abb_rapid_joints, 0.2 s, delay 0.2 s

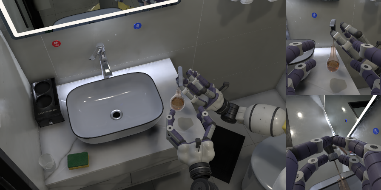R joints 60 30 -90 64 -124 -69 -43, 911 -135 921, 40 64 66, 91 -22 -34, 0, tips 29 -15 230, 29 10 229, -29 26 234, -29 -27 234. L joints 25 8 -57 116 -42 -61 145, 747 -69 882, 97 -23 -1, -23 -97 0, 100, tips 29 63 235, 29 -63 234, -29 -63 235, -29 63 235. Torso joints 514. Camera 144 326 2032, 55 -18 -81, -34 -94 -3
T_ROB_R: MoveAbsJ [60.5,30.2,-90.0,63.9,-123.9,-68.5,-43.3], vmax, fine, tool0;
T_ROB_R: g_MoveTo 0.3;
T_ROB_R: Set_thumb [29.5,-15.5,230.3];
T_ROB_R: Set_index [29.5,10.5,228.8];
T_ROB_R: Set_middle [-29.5,26.5,234.0];
T_ROB_R: Set_ring [-29.5,-27.1,234.5];
T_ROB_L: MoveAbsJ [25.0,8.3,-57.2,116.0,-42.0,-61.3,145.3], vmax, fine, tool0;
T_ROB_L: g_MoveTo 100.2;
T_ROB_L: Set_thumb [29.5,62.7,234.8];
T_ROB_L: Set_index [29.5,-63.1,234.4];
T_ROB_L: Set_middle [-29.5,-62.8,234.8];
T_ROB_L: Set_ring [-29.5,62.9,234.8];
Set_torso [514.0];

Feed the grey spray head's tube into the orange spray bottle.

T_ROB_R: MoveAbsJ [58.9,27.9,-91.0,59.4,-124.2,-71.4,-42.7], vmax, fine, tool0;
T_ROB_R: g_MoveTo 0.2;
T_ROB_R: Set_thumb [29.5,-16.2,230.4];
T_ROB_R: Set_index [29.5,10.4,228.9];
T_ROB_R: Set_middle [-29.5,9.8,228.5];
T_ROB_R: Set_ring [-29.5,-9.6,228.6];
T_ROB_L: MoveAbsJ [25.0,8.3,-57.2,116.0,-42.0,-61.2,145.3], vmax, fine, tool0;
T_ROB_L: g_MoveTo 100.1;
T_ROB_L: Set_thumb [29.5,62.7,235.0];
T_ROB_L: Set_index [29.5,-62.4,234.8];
T_ROB_L: Set_middle [-29.5,-63.0,234.9];
T_ROB_L: Set_ring [-29.5,63.1,234.8];
